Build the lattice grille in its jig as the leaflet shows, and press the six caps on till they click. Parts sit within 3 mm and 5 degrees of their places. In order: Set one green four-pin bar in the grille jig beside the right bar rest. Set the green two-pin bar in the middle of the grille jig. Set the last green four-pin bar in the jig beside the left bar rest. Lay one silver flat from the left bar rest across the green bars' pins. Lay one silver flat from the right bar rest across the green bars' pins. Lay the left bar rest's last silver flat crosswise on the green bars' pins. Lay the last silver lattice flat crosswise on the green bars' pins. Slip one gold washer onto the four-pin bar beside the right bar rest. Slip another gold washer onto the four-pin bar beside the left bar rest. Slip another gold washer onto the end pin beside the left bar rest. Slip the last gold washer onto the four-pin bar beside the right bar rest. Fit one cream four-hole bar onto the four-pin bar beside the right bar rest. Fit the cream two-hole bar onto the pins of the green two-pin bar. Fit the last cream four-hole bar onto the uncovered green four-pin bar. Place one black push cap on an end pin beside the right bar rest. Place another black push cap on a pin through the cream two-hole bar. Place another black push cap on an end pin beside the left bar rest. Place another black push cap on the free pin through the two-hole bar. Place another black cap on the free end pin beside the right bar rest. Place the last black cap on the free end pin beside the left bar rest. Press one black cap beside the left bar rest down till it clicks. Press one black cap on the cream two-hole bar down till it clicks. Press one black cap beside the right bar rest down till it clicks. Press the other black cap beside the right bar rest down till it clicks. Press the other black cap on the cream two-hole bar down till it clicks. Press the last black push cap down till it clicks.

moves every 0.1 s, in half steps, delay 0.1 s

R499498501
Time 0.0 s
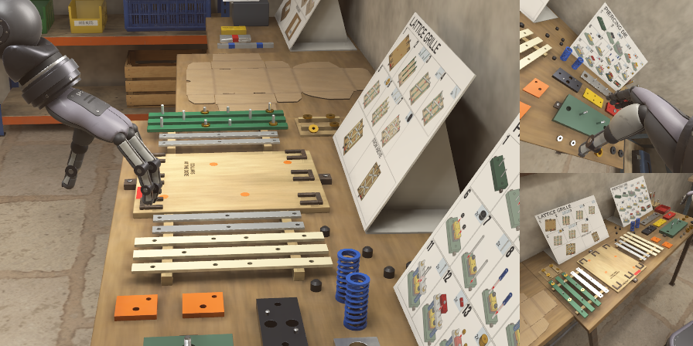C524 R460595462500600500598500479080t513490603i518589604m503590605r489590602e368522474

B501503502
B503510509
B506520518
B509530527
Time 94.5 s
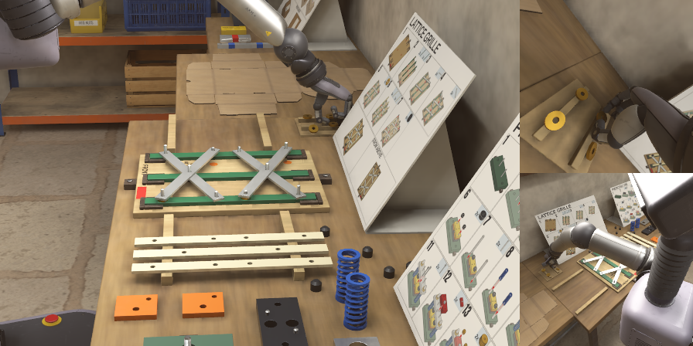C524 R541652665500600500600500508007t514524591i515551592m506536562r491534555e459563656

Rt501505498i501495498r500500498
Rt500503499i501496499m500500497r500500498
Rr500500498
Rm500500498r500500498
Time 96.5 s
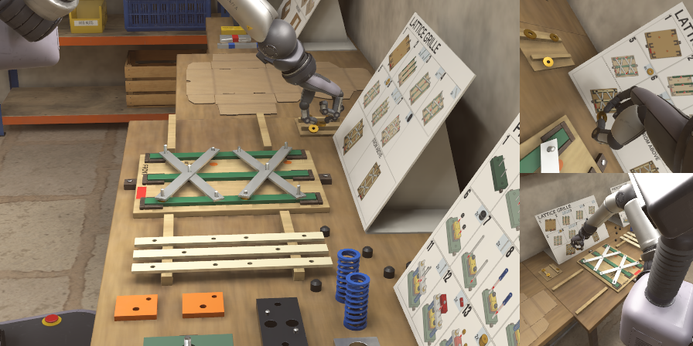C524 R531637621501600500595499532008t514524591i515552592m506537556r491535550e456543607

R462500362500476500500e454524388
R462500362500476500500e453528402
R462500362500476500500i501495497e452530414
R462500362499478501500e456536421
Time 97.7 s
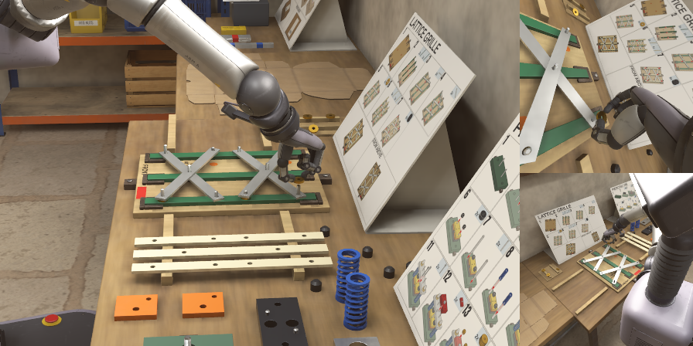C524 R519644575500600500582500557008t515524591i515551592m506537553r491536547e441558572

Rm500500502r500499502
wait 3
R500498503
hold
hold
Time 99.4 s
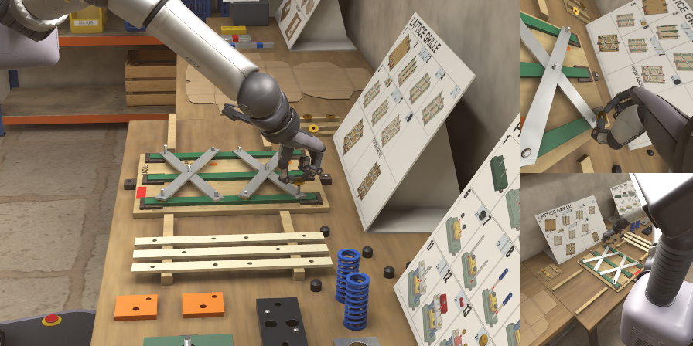C524 R519645575500600500582500557008t515524591i515551592m506537555r491535549e442559572

R499522501
R499518501t499502499i500497498m500500501r500500501
R500512500t500501500i500499500r500500501
Rt500499500i500501500m500500499r500500499
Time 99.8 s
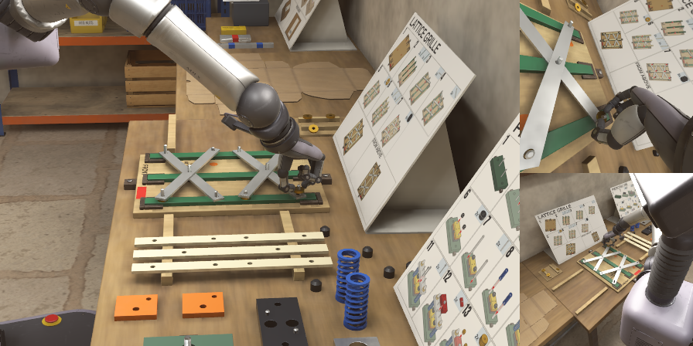C524 R519649575500600500582500557008t515524591i515551592m506537555r491535549e442562571

Rt500497500i500502500m500500499r500500499
Rt500496500i500504500
Rt499494500i499509500m500499503r500499503
Rt499496500m500500505r500499504
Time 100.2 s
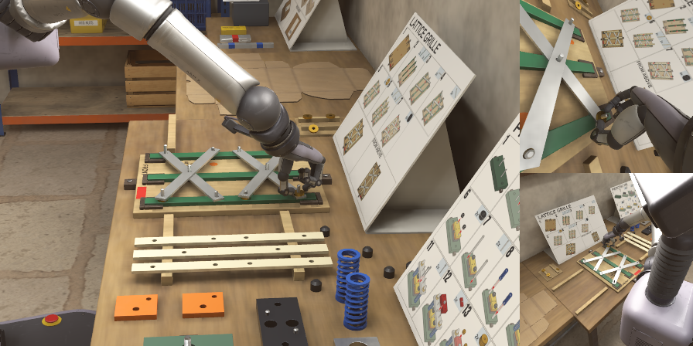C524 R519650575500600500582499557011t515521591i515553592m506537555r491535549e442563571

Rm500500505r500499505
Rm500500504r500499504
Ri500500499
Rm499500502
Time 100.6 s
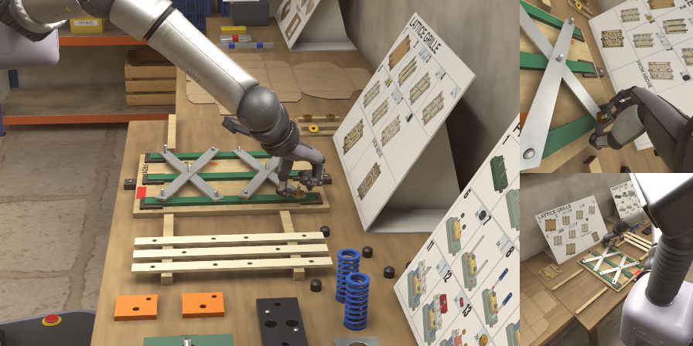C524 R519650575500600500583499557019t514517591i514561592m506537560r492534554e442563571

hold
Rt500501499m500500501
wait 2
R500484503
R500470506
R502446517
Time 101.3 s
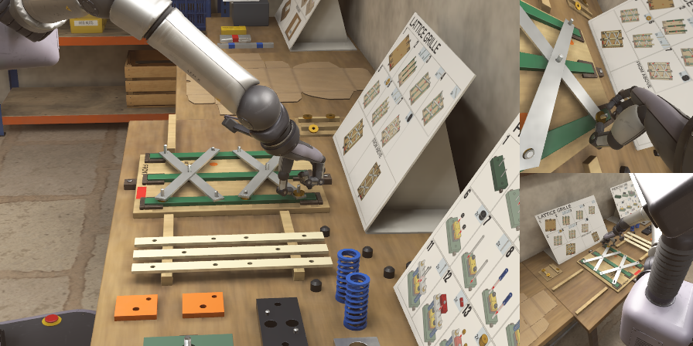C524 R519649575500600500583499556017t514518590i514561591m505537562r492534555e442563571

R504434534
R512436570
R520450603
R524472629
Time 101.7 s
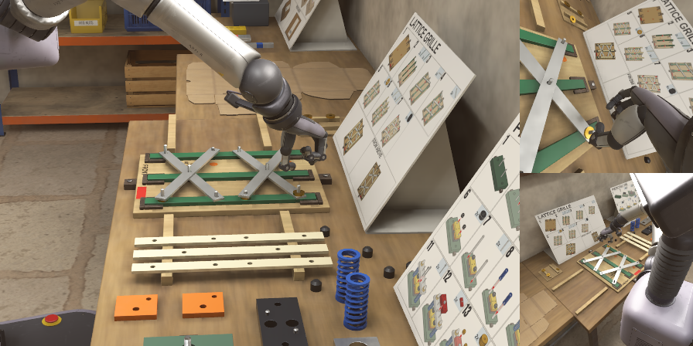C524 R520640582501600500583499557017t514518590i514561591m505537562r492534555e442555574

R526486640
R526496643
R527498645
R527498645
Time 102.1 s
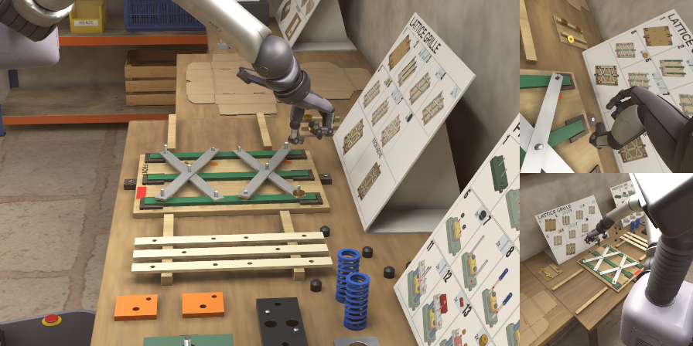C524 R525637604500600500583500556017t514518590i514561591m505537562r492534555e447549584

R526498646
R526498646
R526498646
R527498645
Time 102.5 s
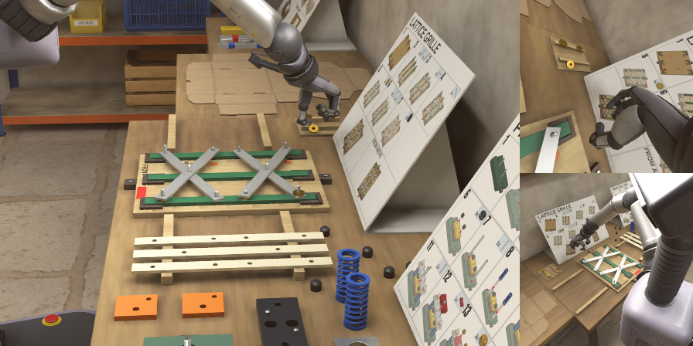C524 R530637628500600500583500556017t514518590i514561591m505537562r492534555e455547598

R527498645
R527498645
R526498643
R526500643
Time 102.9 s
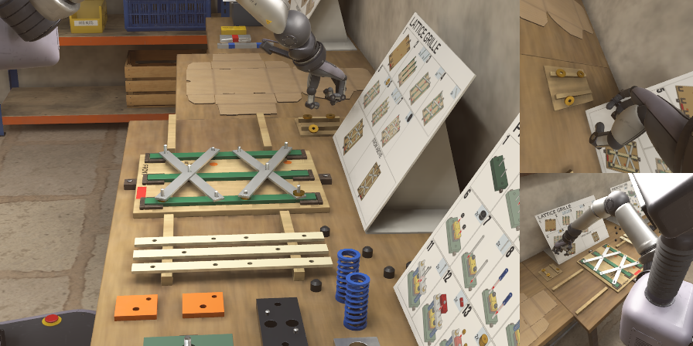C524 R535637652500600500583500556017t514518590i514561591m505537562r492534555e460548617

R525502639
R520518619e505548605
R515532591e507554580
R507540556
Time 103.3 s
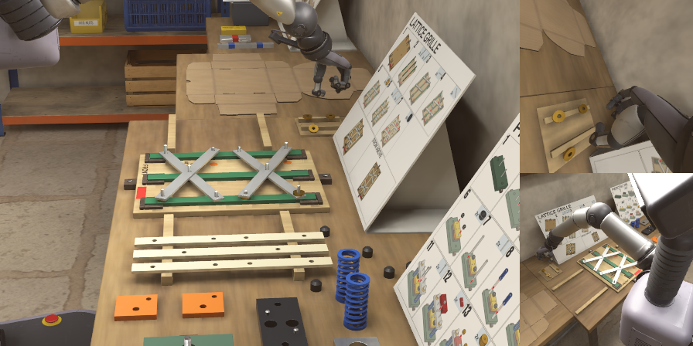C524 R540639673500600500583500556017t514518590i514561591m505537562r492534555e463554636

R503536527
R500524508
hold
hold
